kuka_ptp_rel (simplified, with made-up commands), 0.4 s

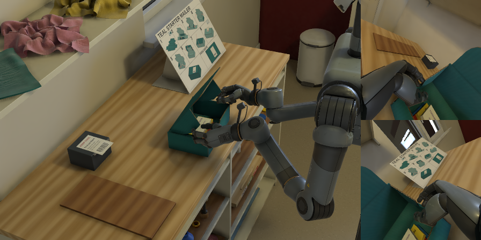R joints -11 21 -34 113 -52 -49 156, 546 -149 106, 84 46 -29, 44 -89 -14, 24, tips 17 27 123, 26 69 124, 6 66 125, -13 40 66. L joints -2 20 -46 110 -54 -61 160, 543 71 112, 83 -47 -30, -44 -89 14, 24, tips 17 -27 123, 26 -69 125, 6 -67 125, -13 -41 65. Torso joints 738. Base. Camera -26 1414 1248, 35 -72 -60, -92 -40 -5

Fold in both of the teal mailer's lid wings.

R: PTP_REL {A1 -8.04, A2 -0.96, A3 -0.08, A4 6.73, A5 -3.50, A6 1.13, A7 -2.11}
R: GRIP(23.3)
L: PTP_REL {A1 -5.34, A2 1.55, A3 -2.28, A4 6.58, A5 -3.23, A6 -2.09, A7 -0.91}
L: GRIP(22.6)
L: SET_index({index_x 0.0, index_y 1.1, index_z -0.8})
L: SET_middle({middle_x 0.0, middle_y -0.1, middle_z -1.1})
L: SET_ring({ring_x 0.2, ring_y 0.3, ring_z 1.2})
